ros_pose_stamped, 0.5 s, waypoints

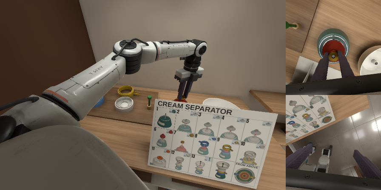R 397 -188 293, -1 0 -100, 0 -100 0, 128. L 627 218 164, 0 0 -100, 90 -43 0, 28. Base. Head 43 38. Camera 133 59 538, 57 54 -61, 69 -73 0
right_pose: {position: {x: 0.3975, y: -0.1880, z: 0.2930}, orientation: {x: 1.000, y: 0.000, z: -0.004, w: 0.002}}
right_gripper: {position: 0.1280}
left_pose: {position: {x: 0.6273, y: 0.2185, z: 0.1639}, orientation: {x: 0.845, y: 0.534, z: 0.000, w: 0.002}}
left_gripper: {position: 0.0285}
base: {forward: 0.0000, left: 0.0000, turn_left: 0.000}
head: {pan: 0.758, tilt: 0.659}

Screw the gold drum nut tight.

right_pose: {position: {x: 0.3974, y: -0.1878, z: 0.2936}, orientation: {x: 1.000, y: -0.001, z: 0.000, w: 0.000}}
left_pose: {position: {x: 0.6265, y: 0.2187, z: 0.1646}, orientation: {x: 1.000, y: 0.018, z: 0.002, w: 0.003}}
left_gripper: {position: 0.0184}
base: {forward: -0.0001, left: 0.0000, turn_left: 0.000}
head: {pan: 0.756, tilt: 0.659}
